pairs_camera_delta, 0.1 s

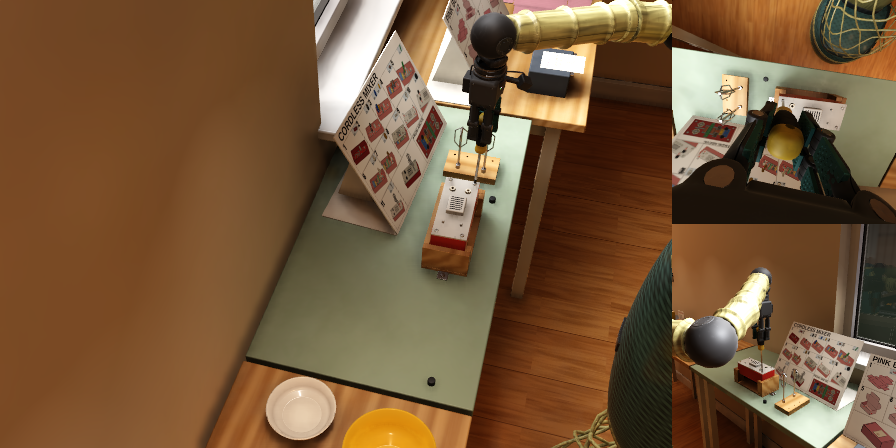R 313 -204 1674, 5 68 73, -43 68 -60, 31. Base. Camera 1393, -4 -67 -74

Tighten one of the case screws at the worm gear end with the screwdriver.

position x=-1 y=+3 z=+3 rotation rx=+0.9 ry=+17.3 rz=+19.1 grip=-9 | base forward=+0 left=+0 turn_left=+0.0
